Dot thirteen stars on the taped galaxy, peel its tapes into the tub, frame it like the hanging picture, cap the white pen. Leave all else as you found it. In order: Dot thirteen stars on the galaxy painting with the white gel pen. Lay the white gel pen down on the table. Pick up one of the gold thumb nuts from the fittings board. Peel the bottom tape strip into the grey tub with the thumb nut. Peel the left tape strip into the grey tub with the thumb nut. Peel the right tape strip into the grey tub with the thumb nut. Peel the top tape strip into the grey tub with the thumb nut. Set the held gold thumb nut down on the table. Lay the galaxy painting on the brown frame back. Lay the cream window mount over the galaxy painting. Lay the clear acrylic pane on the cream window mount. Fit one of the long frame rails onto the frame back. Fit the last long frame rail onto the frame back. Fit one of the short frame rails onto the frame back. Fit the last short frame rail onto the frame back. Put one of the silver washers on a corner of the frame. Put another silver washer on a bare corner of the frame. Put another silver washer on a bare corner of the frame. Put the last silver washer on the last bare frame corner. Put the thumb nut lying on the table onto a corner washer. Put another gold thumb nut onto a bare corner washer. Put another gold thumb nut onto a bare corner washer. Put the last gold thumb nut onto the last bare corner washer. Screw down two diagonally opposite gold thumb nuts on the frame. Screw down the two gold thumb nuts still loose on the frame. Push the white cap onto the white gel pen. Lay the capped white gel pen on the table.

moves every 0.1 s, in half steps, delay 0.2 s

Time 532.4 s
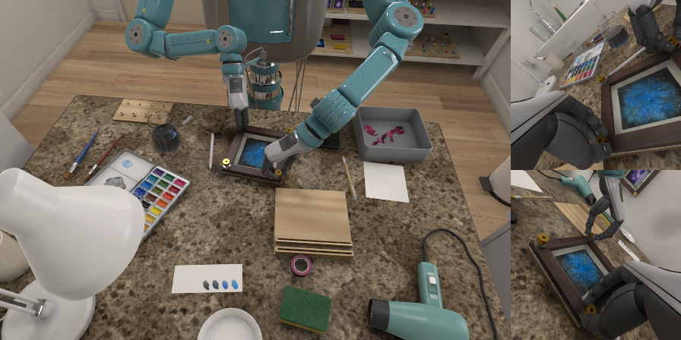C553 R490655413501600500499500400008t515534624i525558625m507558625e422620463 L514655367501600500599499516008t517466624i524443625m506442625e580592424

R499500502501508503500 Lt497489496m501505497
hold
Lt496493498i499505499m500504498
R500498500
hold
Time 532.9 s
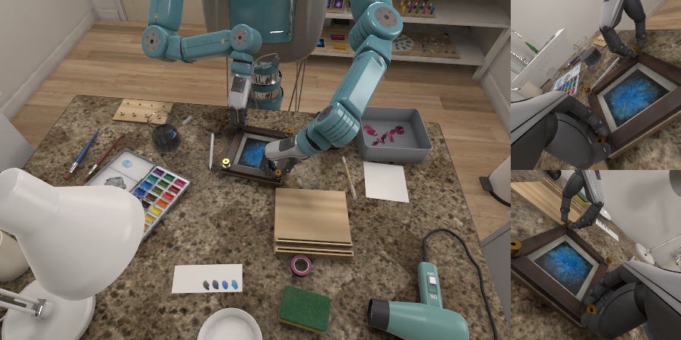C553 R490655413500600500471500404008t515534624i525558625m507557625e430624463 L514654367500600500599500488009t516466624i524443625m507441625e569591422

Li499504498
L501498498
Lt499491497
Lt499489496i498505498m500506497
Lt500488496i498506498m500507497
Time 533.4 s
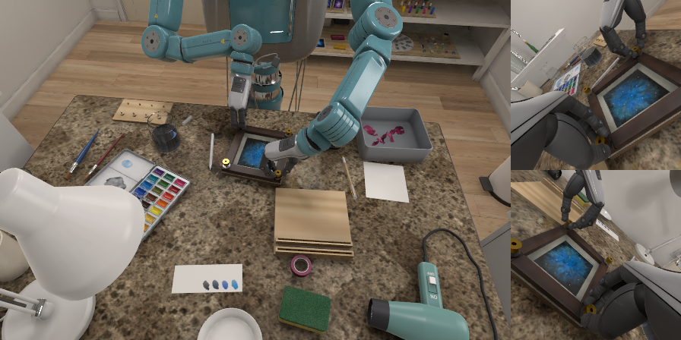C553 R490655413500600500471500404008t516534624i525558625m507557625e430624463 L514654367500600501599500488009t515466624i524443625m506441625e569591422

Rt502509497i498494498m499495498 Lt500492498i499505499m500505498
R502498501500498500500t501503499i499498499m500498499 L500498500498498499500t500497499i500502499m500502499
R503498499500496500500t500499500i500501500m500501500 L498498499498496499500t500501500i500499500m500499500
R503500499500494500500i500501500 L500498500500494500500t499502500m500499500
R500500500500486500500t500498500i500502500m500502500 L500498500500486500500t499502500i500498500m500498500
R500500500500460500500t500498500i500502500m500503500e454482497 L501500498501460498500t500502500i500497500m500498500
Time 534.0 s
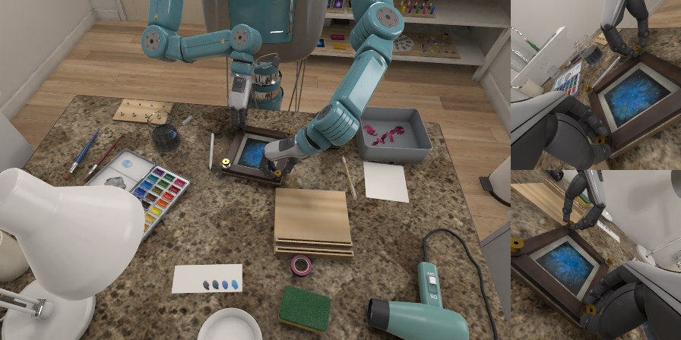C553 R490655413500600500473500404011t516533624i525559625m507559625e430623463 L514654367500600500599500490012t515467624i525442626m506439626e570591422

R500500500500432500500t500495500i500507500m500507500 L503502499501432498500t500505500i500493500m500495500e581500512
R499500502501420498500i500506500m500507500 L501502503500420500500t500504500i500492499
R499500502501422498500t499497500 L500500504499422502500i499493499
R498500499500424500500i499501500m500501500 L498500503501424503500i499497500e537496510
R498500499500424500500 L498500503502424501500i499500500
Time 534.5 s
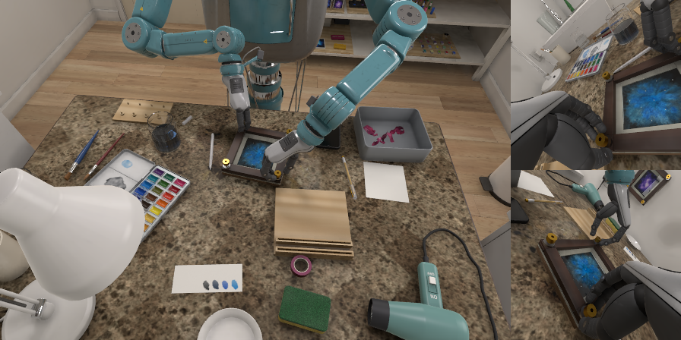C553 R490655413500600500529500404024t516528624i525566625m507567625e414616462 L515654367501600500590499544024t515472624i524433625m506434626e586591425

R498500499501424498500 L499502502500424500500
R500500500501422498500 L498500499500422500500i500501500
R500500500501416498500 L498498499499414502500
R498500499500410500500e493440460 L498498499498408499500
R499500497500408500500 L499500497498406499500
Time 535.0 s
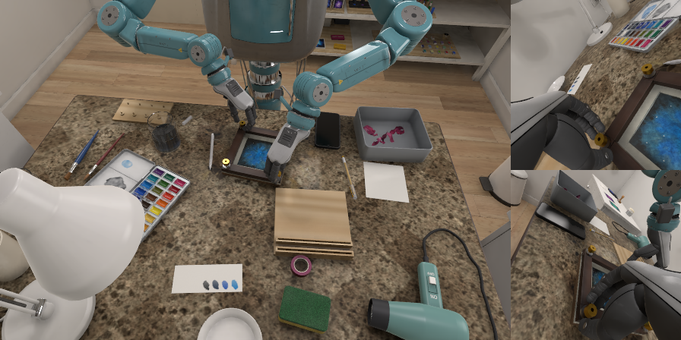C553 R490655413500600500585500447024t515527624i524566625m507566625e405604458 L514654368500600501539499592024t515473624i524433625m506434626e586594426

R499498497500406500500 L499500497498404499500
R501498498503402499500 L500500500500402500500e412514496
R501498498503400499500 L498500499500400500500
R503498499501426498500 L500500500499426497500
R503500502498466499500 L501502503501466498500
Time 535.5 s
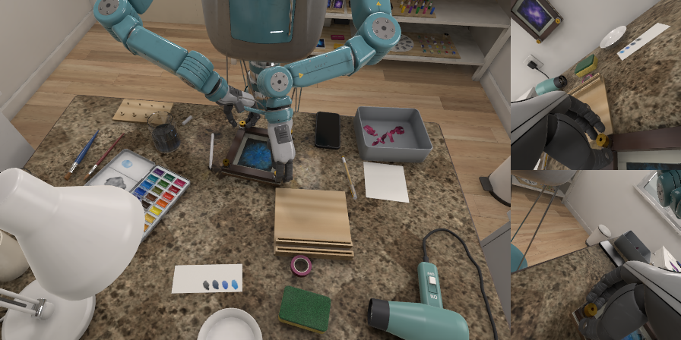C553 R489655412500600500595500531024t515527624i524566625m507566625e415597447 L514654367499600500454500589024t515473624i524433625m506434626e567599425

R501500503 L501500503501492498500
hold
Ri500499500m500499500 Lm500502499
R501500498500502500500t500504501i500495500m500495500 L499500497500502500500t500496500i500504500m500506499
R503500499500504500500 L499500497500504500500
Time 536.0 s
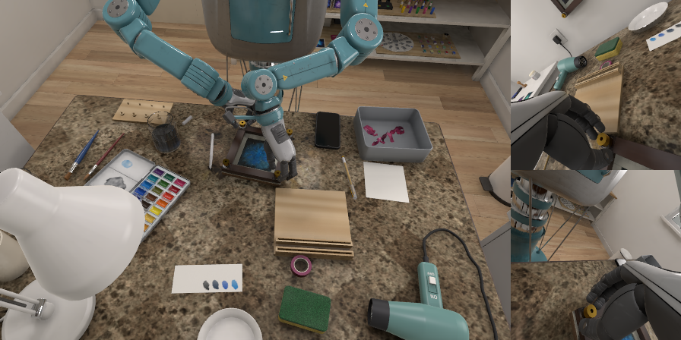C553 R490655413500600500589500545024t515527624i524566625m507566625e418597445 L514654367500600500441500581024t515473624i524433625m506434626e562599426

R502500501500506500500t500504500i500495500m500495500 L499500497500506500500i500504500m500505500
R500502500500506500500t500506500i500495500m500495500 L499500497500506500500t500497500i500504500m500504500
R500500500500508500500i500495500m500495500 L500500500500508500500t500497500i500504500m500504500
R500500500500512500500t500500499i500499500m500495500 L499500502500512500500t500497500i500504500m500499500
R498502499500538500500t500504499i500498499m500498499 L499502502500538500500t500496500i500499500
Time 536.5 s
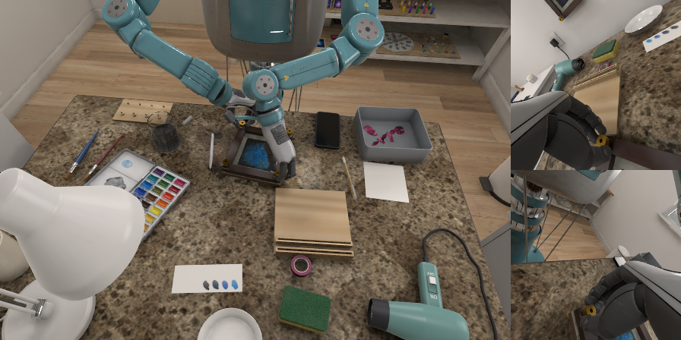C553 R490655413500600500592500540012t515532625i524559626m507559626e417597446 L514654367500600500445500584013t515468624i524439625m506441625e563599426

R497502501500572500500t501510497i499496498m499497498 L500502500502572501500t500497499i500502499m500503499e576490497
R496500502500594500500t502515496i499493498m499495497 L502502501502594501500t501493498i499504499m500507498
R498500503501598498500i498493498m499493497e457534551 L502500501502598501500t501489496i499507498m500509497
R499500502501598498500i498492498e480558556 L501500503501598503500m500507497
R499500502500598500500m500493497 L501500503501598503500t499489496i499506498m500507497
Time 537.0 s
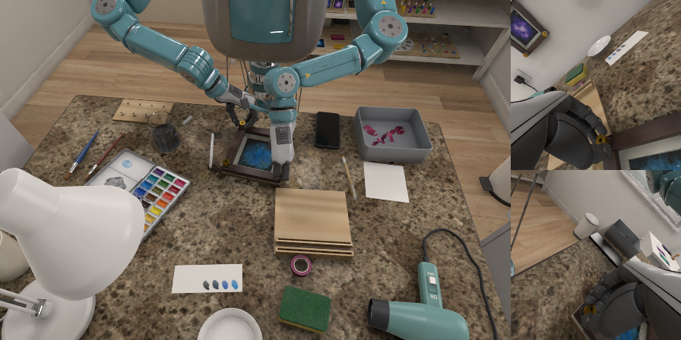C553 R490655413499600500599501487009t515535624i524559626m506558626e408597451 L514654367501600501496499600010t516466624i524440625m506442625e576598425

R500500500498594499500t502513496i499492497 L502500501502592501500e540468497
R501500498498584499500 L503500499500582500500e520464491
R501500498500576500500 L503498499500574500500
R500500500500574500500 L503498499499572502500
R500500500499574502500 L501500498502572501500
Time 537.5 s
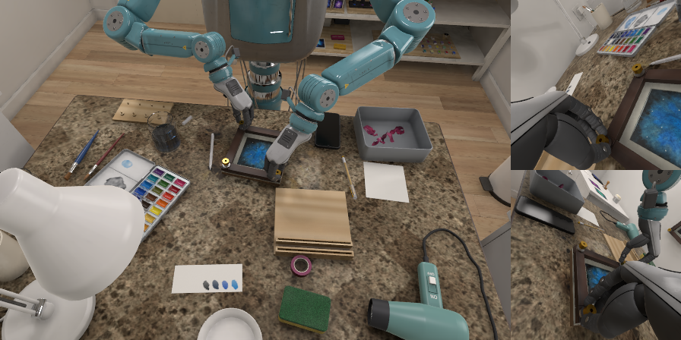C553 R489655413500600501553501415008t515534624i524558625m506557625e410613463 L514654367501600500575499566009t516465623i524441625m506442625e588589425

R500500500499574502500 L498498499500574500500
R500500500500576500500 L500498500500578500500
R500500500500578500500 L500498500500580500500
R500500500499566502500 L499498502501568503500
R501500503499534502500 L499498502499538502500
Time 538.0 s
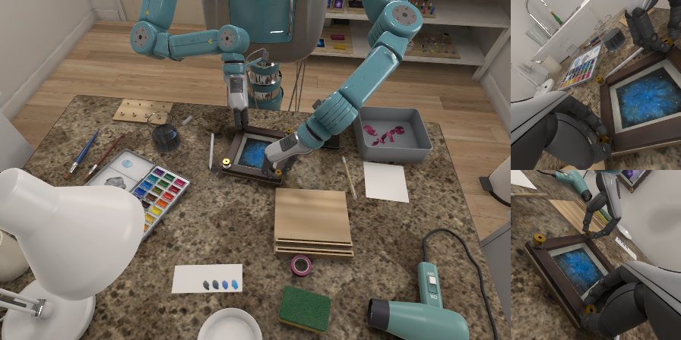C553 R489655413501600500486500401008t515534624i525558625m506557625e426624464 L515654367501600500600499504009t516465624i524441625m506443625e576591423

R500498500500510500500 L499498502
R500500500
Re497496493
hold
hold
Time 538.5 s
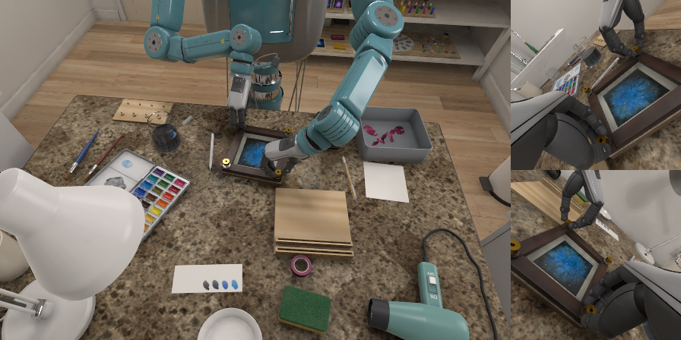C553 R489655413500600500471500404008t515534624i525558625m506557625e431625464 L514654367500600500599500488009t516466624i524441625m506443625e569591422

hold
R502500501500496500500t501508498i499496499m500497499 L500498500500498500500t499494498i499503499m500503499
R502500501500494500500t500501500i500499500m500499500 L501498503500494500500t500499500i500501500m500501500
R502500501500494500500t500499500i500501500m500501500 L501498503500492500500t500501500i500499500m500499500
R502500501500488500500t500498500i500501500m500502500 L502500501500488500500t500501500i500498500m500498500
R500500500500460500500t500498500i500502500 L501500498501460498500t500501500i500497500m500498500
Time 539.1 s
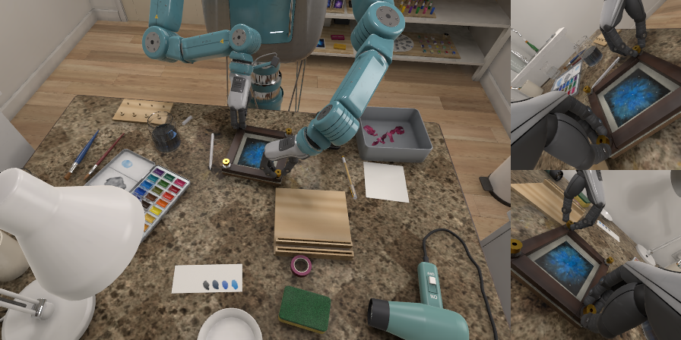C553 R489655413500600500473500404010t515534625i525559626m506558626e430625464 L514654367500600500599500489010t516467624i524441625m506442625e571591422

R500500500500430500500t500498500i500503500m500503500 L503500499501432498500t500502500i500497500m500497500e577494510
R500500500500420500500t500495500i500506500m500508500 L501500503500420500500t500504500i500495500m500494500
R500498500500424500500i499505500m500508500 L500500504499422502500m500494500
R498500499500428500500t500497500i499504500m500505500 L498500503501426503500i500497500
R498500499501428498500m500501500e447454490 L499500502502428501500e518498505
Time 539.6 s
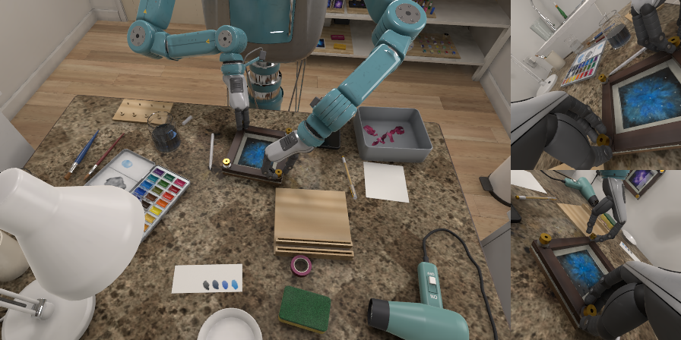C553 R490655413500600500522500403020t515529625i525564625m506564626e415618464 L515654368501600500592499538020t516471624i524436625m506437625e587589424

R498500499501426498500 L497500501500426500500
R498500499500424500500m500499500 L498500499500422500500t499501500
R500500500500418500500 L498498499499416502500
R498500499501410498500 L499500497500408500500
R499500497501404498500e509450456 L499500497498402499500
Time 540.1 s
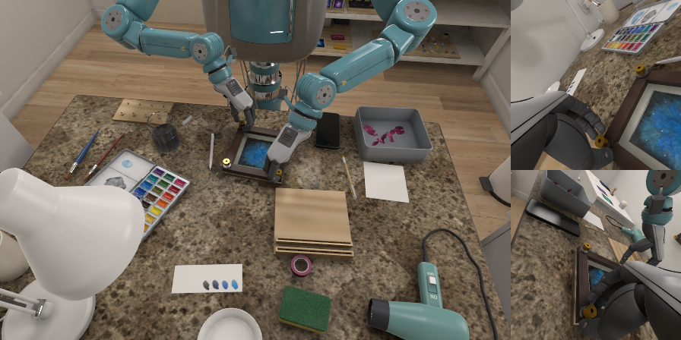C553 R490655413499600500574500433025t515527625i524566626m506567626e406609461 L514654368501600501554499584023t516472624i524434625m506434625e588590425

R499500497500402500500 L498500499498400499500
R501498498500400500500 L500500500498400499500e412514496
R502498501500396500500 L500500500501396498500
R503498499501410498500 L498500499501410498500
R502500501501448498500 L498502503501448498500
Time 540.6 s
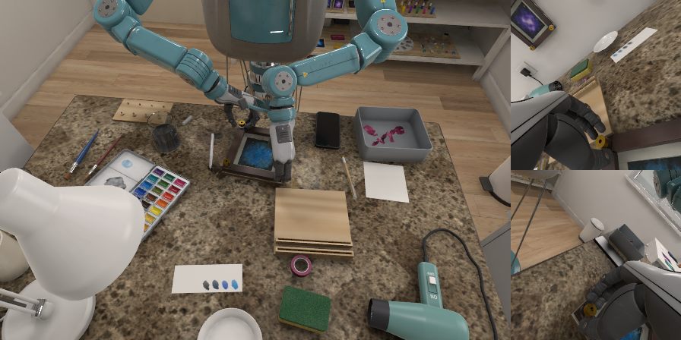C553 R489655413499600500599501513025t515527625i524566626m506567626e411599450 L514654368499600500471500596024t515473624i524434625m506434625e573597425

hold
hold
hold
hold
hold
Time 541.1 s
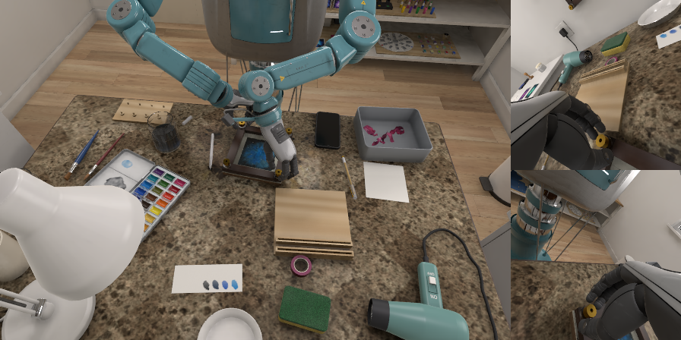C553 R489655413501600500585499552025t515527625i524566626m506567626e420598445 L514654368500600500434500575024t515473624i524434625m506434625e560597425

L501502498
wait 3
R500500500500502500500t500506500i500495500m500495500 L500500500500502500500t500496500i500504500m500505500
R500500500500504500500m500494500 L500500500500504500500
R500500500500506500500t500506500i500494500m500494500 L500500500500506500500t500496500i500504500m500505500
R500500500500506500500t500506500i500494500m500494500 L500500500500506500500t500497500i500504500m500506500
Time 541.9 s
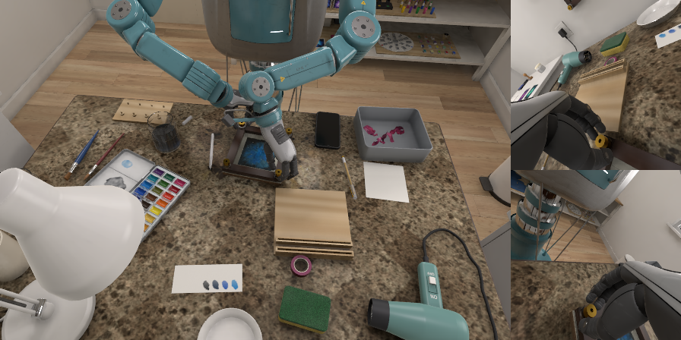C553 R489655413500600500586500551020t515529625i524564626m506564626e420598445 L514654368500600501435500576020t515471624i524436625m506436626e560598425

R500500500500508500500t500506500i500494500m500494500 L500500500500508500500t500497500i500504500
R500500500500516500500t500501499i500499499m500496499 L500500500500518500500t500497500i500504500m500500499
R500500500499550502500t501509497i499496498m500497498 L500502500500550500500t500501500i500505500e554494494
R498502499499586502500t502516494i498493497m499494496 L500502500500584500500i500501500m500502499
R499500502500600500500t503521493i498490497m499492496 L502500501500600500500t500494499i499502499m500506499
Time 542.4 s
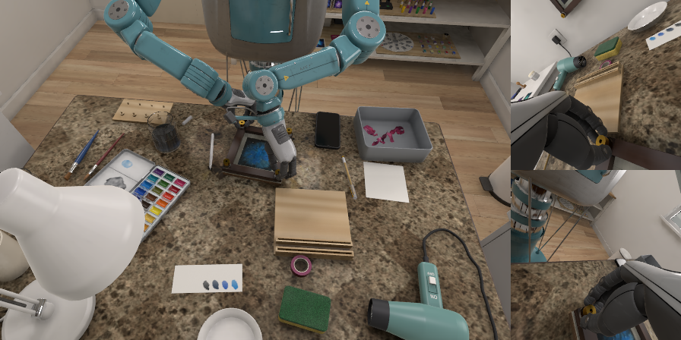C553 R490655413500600500594501533011t515533625i524559625m507558626e415598448 L514655367500600500451500587012t515468624i524442626m506439625e566597425

R501500503501600498500t502519493e458534554 L502500501502602501500t501485496i498505498m499509498e589480503
R502500501501600498500m500492496e481558559 L500500500501602503500t502481494i498509497m499509497
R500500500501602498500 L500498500501600503500t501483494m499508496
R500498500498594499500 L500498500502592501500t500483494i498510496m500509496e535466497
R501498498498580499500 L500500500502580501500
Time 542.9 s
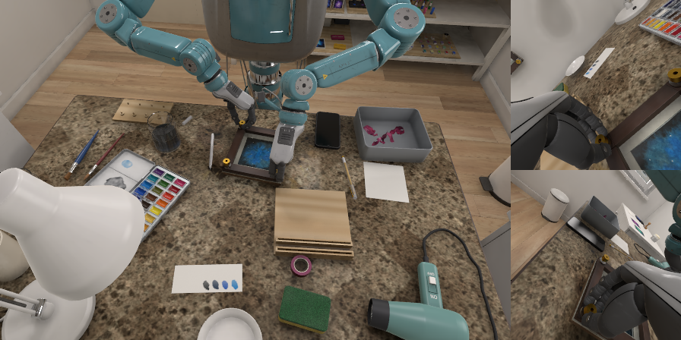C553 R489655413499600500589501454008t514536624i524559626m506558625e406605458 L514655368501600500532500595008t516465624i524442625m506443625e584593425

R499498497500574500500 L499498497501572503500
R499498497500572500500 L501498498499568502500
R501498498500570500500 L501498498500568500500
R500500500501568503500 L498498499500570500500
R500500500501572503500 L498498499500572500500
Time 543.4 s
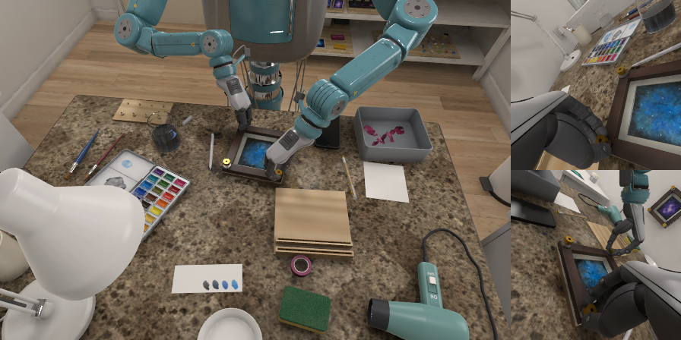C553 R489655413501600500531500405008t514536624i525559626m506558625e415619465 L515655367501600500588499547008t516466624i523442625m506443625e587588424

R500500500500576500500 L498498499500576500500
R502500501500572500500e567516489 L497498501500574500500
R501498503502546501500 L499498502499548502500
R500498500501518503500 Lt498483494i499509497m500508496
L502498501500504500500
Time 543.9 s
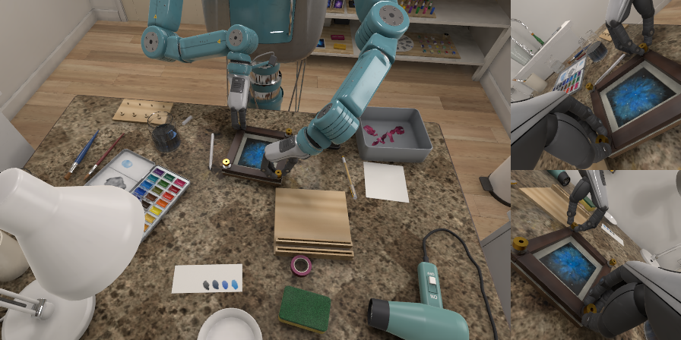C553 R489655413501600500472500404008t514535624i524559626m506558625e430625465 L514655367500600500599500489008t516466624i523442625m506443625e570590422

hold
hold
Rt504518494i497490496
hold
hold
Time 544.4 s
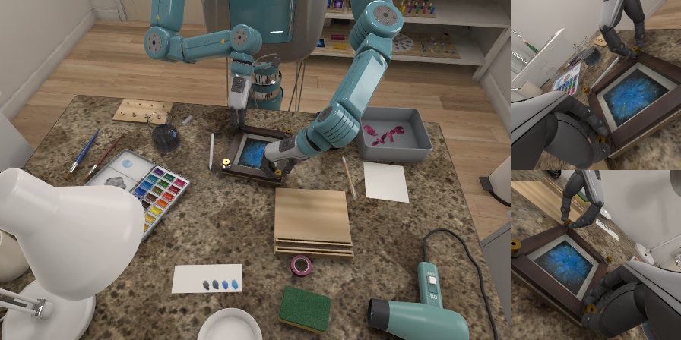C553 R489655413500600500471500404008t514535624i524559626m506558625e431625464 L514655367500600500599500488008t515466624i524443625m507443625e569590422

R502496501 L499496502
hold
hold
hold
hold
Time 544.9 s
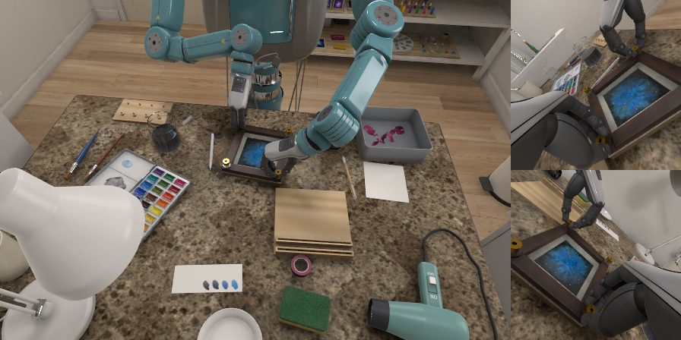C553 R490655413500600500471500404008t515535624i523559625m506557625e431625464 L514654367500600500599500488008t515466624i524443625m507443625e569590422

R501498498500498500500t501510497i499495498m500496498 L500498500500498500500t500491498i499504499m499505498
R503498499500494500500t501500500i500499500m500499500 L499498502500496500500t501500500i500501500m500501500
R503498499500492500500t500499500i500501500m500501500 L501498503500494500500t500501500i500499500m500499500
R500498500500488500500t500499500i500502500m500502500 L501498503500486500500i500498500m500498500
R500500500500462500500t500499500i500502500m500503500 L501500498499460497500t500501499i500497499m500498499e556494505
R500500500500432500500t500499500i500503500m500503500 L501502498499432497500t500501500i500497500m500497500
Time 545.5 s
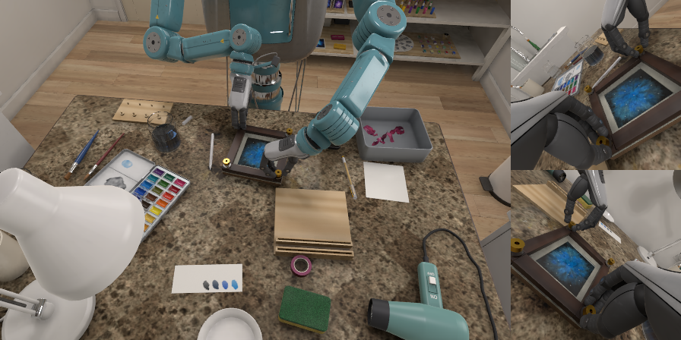C553 R490655413500600500477500403013t515532625i524560626m506559625e430625464 L514654367500600500600500494012t515469625i525442625m506441626e572591422

R497500501500420500500t500494499i500505500m500507500e420464498 L502500501500420500500t500506500i500492500m500493500
R497500501501422498500i500505500 L501498503501422503500t500505500i499492500
R497502501501426498500m500504500 L497500505501428503500t500502500i499495500e535496508
R499502502501426498500t500499500 L498500503502428501500e520514510
R499502502500426500500t500501500 L499502502500424500500i500501500
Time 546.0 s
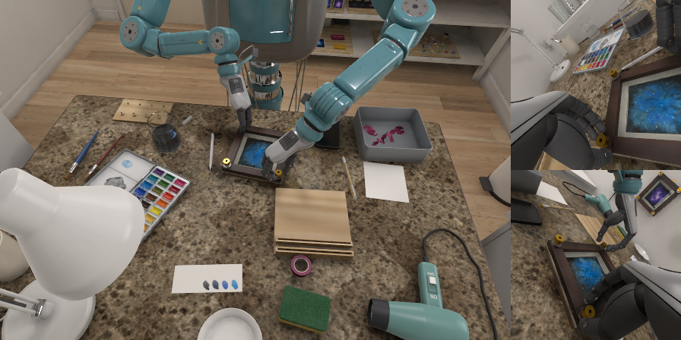C553 R490655413500600500535500406024t515527624i524566626m506566625e416618464 L515654367501600500587499550024t515473624i524434625m506434626e586587423

R498500499500424500500 L499500497500422500500
R498500499501418498500 L499498497499416502500
R498500499503410499500 L499498497498408499500
R498500499502404501500e508450455 L498498499498404499500
R499500497500402500500 L498500499498402499500
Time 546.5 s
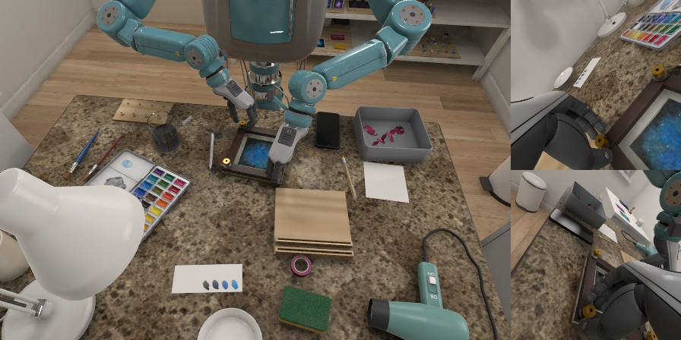C553 R490655413499600500592501460024t515527624i524566626m506566625e405604457 L514654368500600501525499597024t515473624i524434625m506434626e584593425

R501500498501402498500 L499500497498400499500e412514496
R502500501501398498500 L498502499501396498500
R502498501501410498500 L499500502501410498500
R502498501501448498500 L500502504501448498500
R502498501500482500500
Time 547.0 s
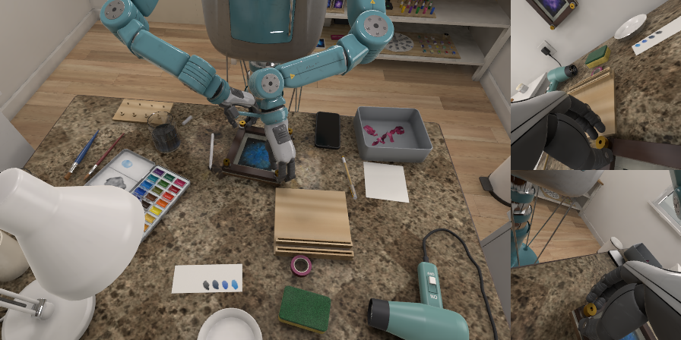C553 R490655413500600500589500545024t515527624i524566626m506566625e418598446 L514654367499600500441499581024t515472624i524434625m506434626e562597425

hold
hold
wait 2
R498502499
R498504499 L499502497
hold
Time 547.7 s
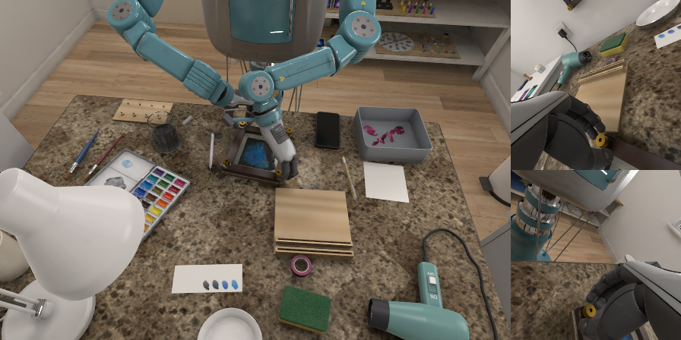C553 R490655413500600500586500552024t515527624i524566626m506566625e420598445 L514654368500600500435500576024t515472624i524434625m506434626e560597425

hold
hold
R502500501500502500500t500504500i500495500m500496500 L502500501500502500500t500495500i500503500m500505500
R503500502500504500500i500494500m500495500 L503500499500504500500i500504500
R503500502500506500500t500504500i500494500m500495500 L503500499500506500500t500495500i500504500m500506500
R502500501500508500500t500504500i500494500m500495500 L500500500500506500500t500495500i500504500m500506500
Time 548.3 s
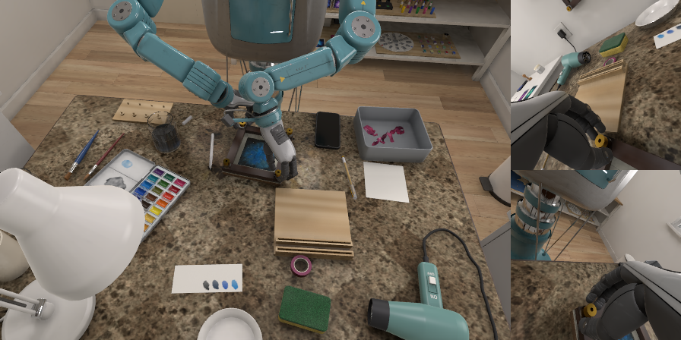C553 R490655413500600500586500550018t516530624i524563626m506563625e420598445 L514655367500600501436500577018t515469624i524436625m506437626e560597425

R500500500500508500500i500494500m500495500 L500500500500508500500t500495500i500504500m500506500
R500500500500516500500t500499500i500497500m500495500 L500500500500516500500t500500499i500504500m500501499
R498500499500550500500i500499499m500495500 L500500500500550500500t500501499i500504500m500500499e554492494
R497502501499586502500t500505499i499495499m500498499 L500502500500584500500t500497499i499500500m500503499
R497500501500600500500t501513497i499492498m500497498 L502500501500600500500t501489498i499502499m500506498
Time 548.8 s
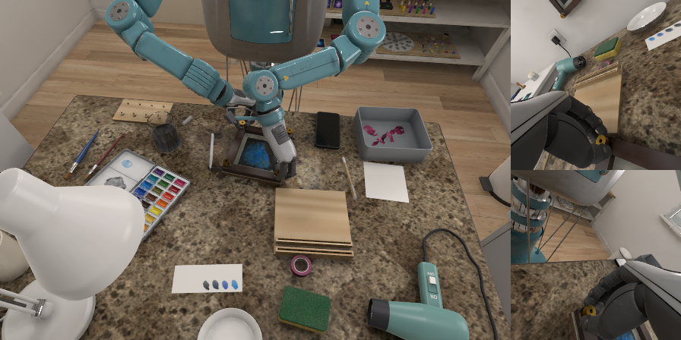C553 R490655413500600500592500540012t515531624i524558626m506558626e418599446 L514655367500600500446500584012t515467625i524441625m506441626e563598425

R499500502499600497500t502519494i498490497m499493496e458534554 L501500503502602501500t501482495i499505498m499509497
R499500502498602499500t503519494i498490496m499492496e481558559 L500500500502604501500t501479493i499509497m499510496
R499500502500604500500t503519494i497489496m499491496 L500500500501604503500
R500500500500594500500t504518494 L500500500501592503500t501482494e537462495
R500500500498582499500m500490495 L501500498502578501500
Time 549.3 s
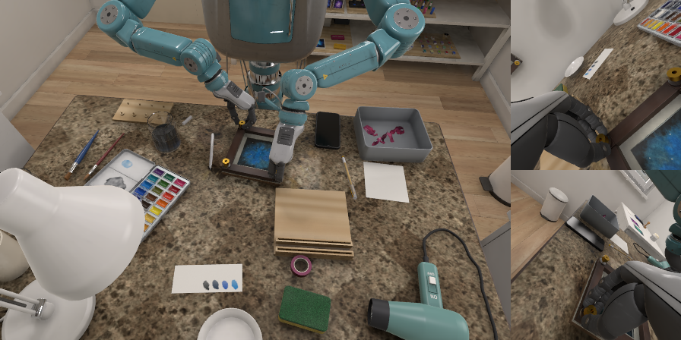C553 R490655413499600501583501445008t514534624i525556626m506557625e406609461 L514655368501600500542499591008t516464624i524441625m506442626e587592425

R498500499498574499500 L501500498502572501500t500483494
R498500499500572500500 L501500498502570501500
R500500500500570500500t503516495i498490497m500492497 L501500498500570500500
R500500500499570502500t502513496i498492497m500494497 L501500498500570500500
R500500500499574502500t502515495i498491496m499493496 L501500498500574500500
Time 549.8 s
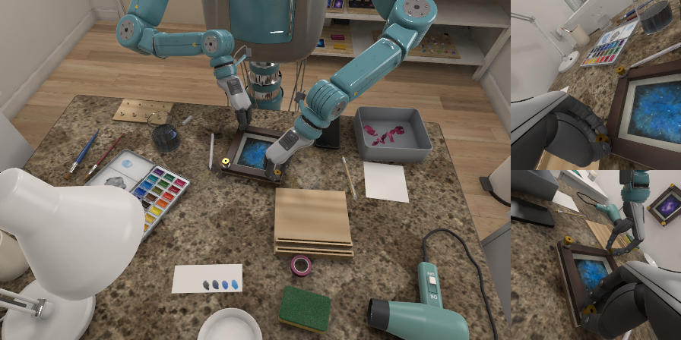C553 R490655413500600500535500406008t515534624i524556626m506557625e413618465 L514655367501600501586499551008t516464624i525441625m506443626e588587424

R500500500502576501500t503517495i497490496m499491496 L500500500500578500500
R500500500500568500500t503515495m499492496e563512488 L499500502499570502500
R500500500500540500500t504517494m500491496 L499500502502542501500i497510496
Rt503514496i497491497m500493497 Lt499484494m500508496
Rt503513496i498492497 Lt499488496i498507497m500506497
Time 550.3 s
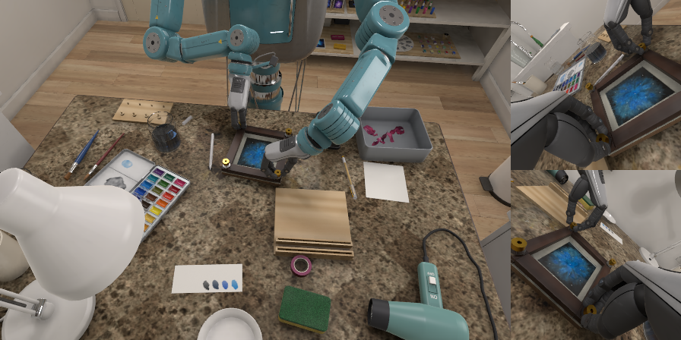C553 R490655413500600500472500404008t515534624i525556626m506557625e431626465 L514655367500600500599500489008t516464624i524441625m506443626e569590422

Rt503515496i498491497
R502500501t502510497i498494498m499495498 Lt499492498i499504499m500504499
R502500501500496500500t500502500i499499500m500499500 L499498502500498500500t500498500i500501500m500501500
R502500501500494500500t500499500i500501500m500501500 L499498502500494500500t500501500i500499500m500499500
R502500501500494500500t500499500i500501500m500501500 L499500502500492500500i500499500
R502500501500484500500t500498499i500502499m500502499 L499500502500482500500t500501500i500498500m500498500
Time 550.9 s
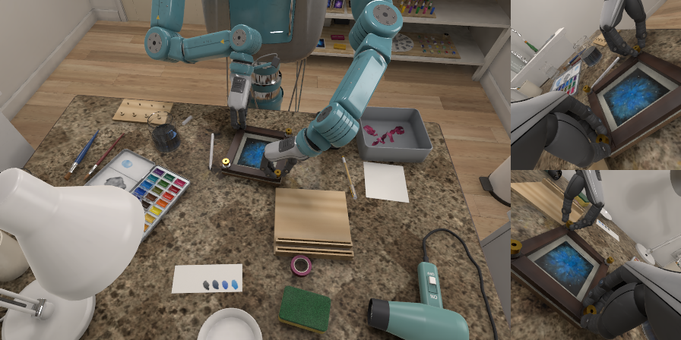C553 R490655413500600500472500404009t515533625i524557626m506558626e431626465 L514655367500600501599500488010t515466625i524440625m506442626e569590422

R500500500500454500500t500498500i500503500m500502500 L502500501498454499500t500502500i500497500m500497500e565498506
R500500500500428500500t500494500i500509500m500507500 L502502501498428499500t500506499i500493500m500491499
R499498502500422500500t501495500i499508500m500508500 L501500503500424500500i500495500m500493499
R499500502500428500500t501498500m500505499e434464495 L499500502501428503500
R498500499500430500500m500501500 L499500502501430503500t500501500i500501500e532484502
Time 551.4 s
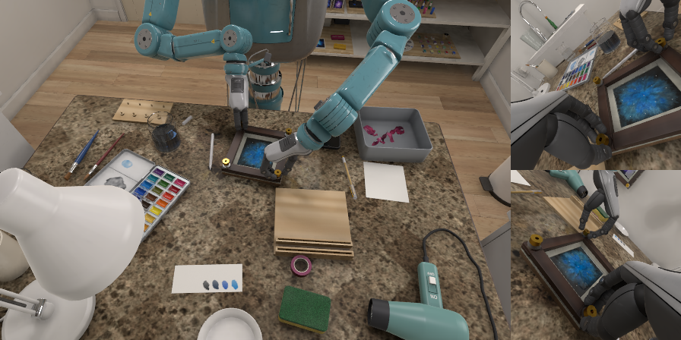C553 R490655413500600500503500400017t514529624i525562626m506562626e422622465 L515655367502600500598499521018t515469625i524436625m506438626e581590423

R498500499501430498500i500500499 L498500503502430501500i500501500m501500500e518512509
R498500499501428498500 L496498502500428500500e505540515
R498500499500422500500 L498500499500420500500e490550515
R498500499500412500500 L499500497498410499500
R499500497501432498500 L500498496497428501500
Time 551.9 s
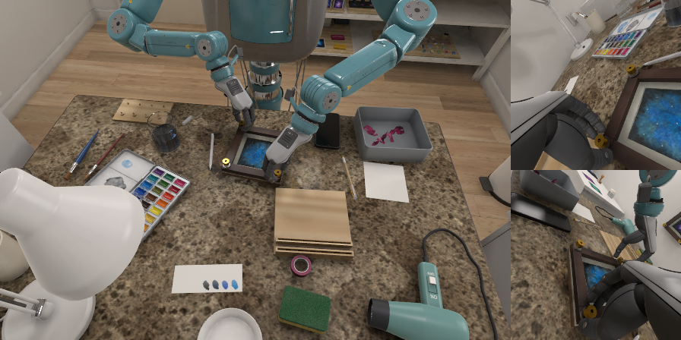C553 R490655413500600500569500428024t515527624i524566625m506566626e406609461 L514655368501600501560499580024t515473624i524434625m507433625e588593426

R499498497501468498500 L499498497497464501500
hold
hold
Rt500501500i500501501m500499500
R500500500500502500500t500505500i500496501m500494500 L500500500500504500500t500495500i500505500m500505500
